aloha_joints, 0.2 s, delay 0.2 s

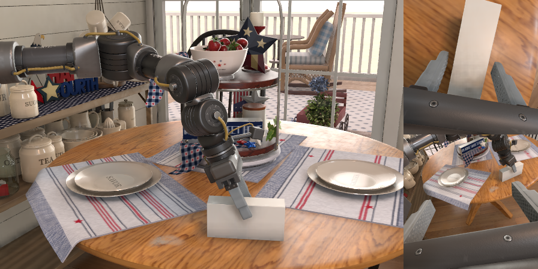R joints 79 42 -30 117 -65 27 -86, 455 -102 420, 2 95 -31, 100 -1 3, 110. L joints 95 40 -104 67 -63 -10 -45, 708 437 70, 40 13 -91, 32 -95 0, 62. Torso joints 612. Camera 1021 -420 498, -42 86 -29, 90 43 -1
[1.652, 0.702, -1.822, 1.166, -1.106, -0.178, -0.788, 0.56, 1.374, 0.729, -0.523, 2.042, -1.139, 0.478, -1.503, 1.00, 0.612]

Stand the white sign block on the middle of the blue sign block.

[1.603, 0.678, -1.831, 1.100, -1.051, -0.172, -0.822, 0.56, 1.374, 0.729, -0.523, 2.042, -1.138, 0.478, -1.503, 1.00, 0.612]
